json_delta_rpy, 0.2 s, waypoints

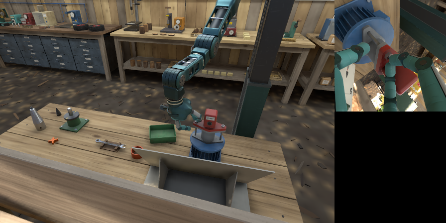R 143 431 212, -47 -51 -72, -49 -53 70, 27, tips 0 -47 153, 6 3 148, -10 6 152. Base. Camera 50 1076 692, 27 -78 -56, -95 -32 -1

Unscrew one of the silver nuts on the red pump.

{"arm": {"position": {"x": 0.3, "y": -0.9, "z": 1.5}, "rotation": {"roll": -0.1, "pitch": 0.0, "yaw": 0.1}, "grip": 0.22, "thumb": {"thumb_x": 0.0, "thumb_y": 0.1, "thumb_z": 0.0}, "index": {"index_x": 5.4, "index_y": 3.2, "index_z": 3.6}, "middle": {"middle_x": -1.2, "middle_y": 0.7, "middle_z": 0.2}}, "base": {"forward": 0.2, "left": 0.0, "turn_left": 0.0}}
